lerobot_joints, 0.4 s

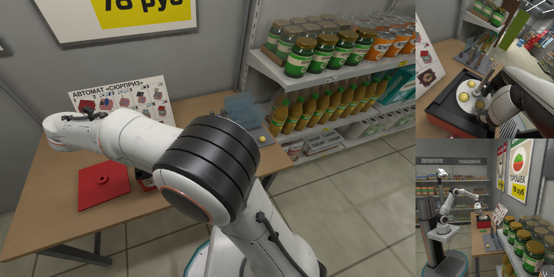R joints -73 28 87 -68 108 110, 363 470 156, 17 4 -99, 49 -87 5, 22, tips 21 36 177, 22 96 178, 9 62 96, -14 57 86, -30 56 79. Torso joints 428. Base. Camera 16 174 722, 63 12 -77, 19 -98 0
{"j1.pos": -72.6, "j2.pos": 27.9, "j3.pos": 87.3, "j4.pos": -68.3, "j5.pos": 107.8, "j6.pos": 109.6, "grip.pos": 16, "thumb_x.pos": 21.1, "thumb_y.pos": 36.2, "thumb_z.pos": 176.6, "index_x.pos": 21.9, "index_y.pos": 96.3, "index_z.pos": 178.3, "middle_x.pos": 9.1, "middle_y.pos": 62.0, "middle_z.pos": 96.1, "ring_x.pos": -13.9, "ring_y.pos": 57.0, "ring_z.pos": 86.2, "little_x.pos": -30.4, "little_y.pos": 56.0, "little_z.pos": 78.9, "t1.pos": 428.2, "forward.pos": 0.0, "left.pos": 0.0, "turn_left.pos": 0.0}

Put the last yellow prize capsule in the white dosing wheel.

{"j1.pos": -67.3, "j2.pos": 18.3, "j3.pos": 98.0, "j4.pos": -68.2, "j5.pos": 101.1, "j6.pos": 107.6, "grip.pos": 16, "thumb_x.pos": 21.3, "thumb_y.pos": 36.1, "thumb_z.pos": 176.6, "index_x.pos": 21.1, "index_y.pos": 97.7, "index_z.pos": 178.3, "middle_x.pos": 9.1, "middle_y.pos": 60.2, "middle_z.pos": 103.1, "ring_x.pos": -13.8, "ring_y.pos": 56.8, "ring_z.pos": 93.4, "little_x.pos": -29.8, "little_y.pos": 55.8, "little_z.pos": 82.5, "t1.pos": 428.1, "forward.pos": -0.1, "left.pos": 0.0, "turn_left.pos": 0.0}
